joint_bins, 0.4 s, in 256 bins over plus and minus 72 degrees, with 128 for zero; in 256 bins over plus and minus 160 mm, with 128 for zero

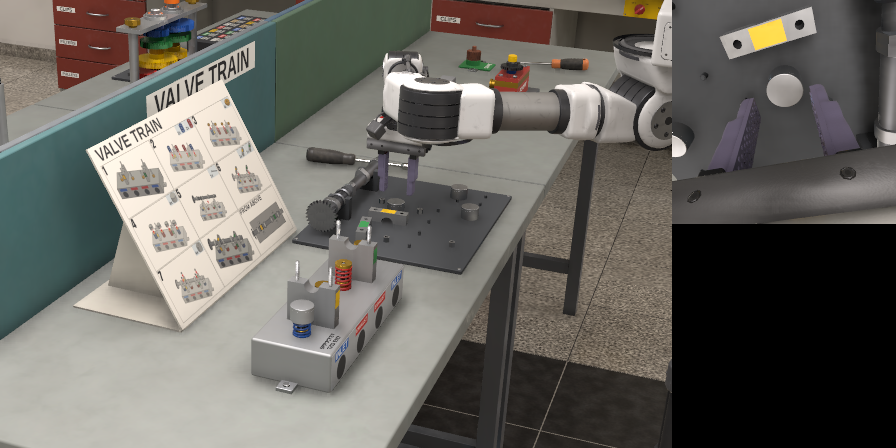R joints -40 93 95 113 -92 -84 19, 675 -129 921, -1 -1 -100, 100 -3 -1, 42. Torso joints 683. Base. Camera 146 1753 1671, 30 -87 -39, -94 -34 3

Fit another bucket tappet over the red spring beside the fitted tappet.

129 126 132 128 132 131 128 98 128 128 128 128
